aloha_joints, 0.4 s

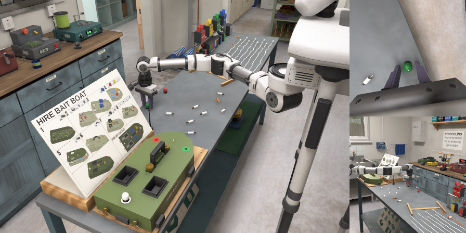R joints 37 90 -92 64 -89 89 -51, 884 -58 19, -1 -1 -100, 98 -21 -1, 38. Torso joints 631. Base. Camera 164 1028 790, 39 -74 -55, -89 -45 -2
[0.644, 1.577, -1.605, 1.115, -1.554, 1.553, -0.891, 0.34, 0.631, 0.000, 0.000, 0.000]

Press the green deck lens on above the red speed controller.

[0.644, 1.572, -1.609, 1.116, -1.557, 1.548, -0.891, 0.00, 0.631, 0.000, 0.000, 0.000]
